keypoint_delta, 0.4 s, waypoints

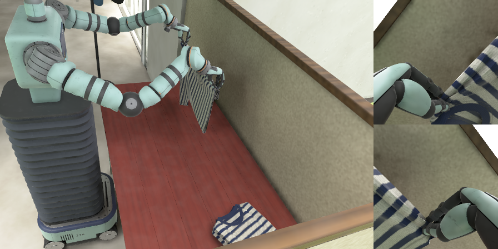R 198 626 1028, 24 97 8, 93 -26 27, 2, tips 13 29 105, 18 42 105, 3 44 107. L 66 627 1438, 24 97 7, -93 25 -28, 2, tips 13 -27 105, 18 -41 105, 3 -42 107. Base. Camera 1818, 7 64 77, 99 -11 0

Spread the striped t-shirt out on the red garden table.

R484525497506498502498500499t507545471i496471481m502482489 L485525497506499503498501500t507455472i496528482m502516489 B500500500
